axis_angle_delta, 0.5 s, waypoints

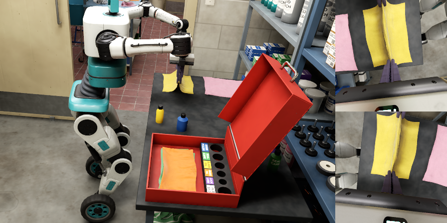R 433 -2 65, 2 14 -99, 99 -14 0, 2. L 464 198 65, -2 -14 -99, -99 16 -1, 2. Base. Camera 75 -1517 780, 17 84 -51, 98 -15 9

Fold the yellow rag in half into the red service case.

right position: -0.3 -0.3 7.1; rotation: -0.15 -0.99 0.02 0.5; gripper: 0.0
left position: -0.4 -0.2 7.1; rotation: -0.10 -0.64 0.76 0.7; gripper: 0.0
base: 0.0 0.0 0.0
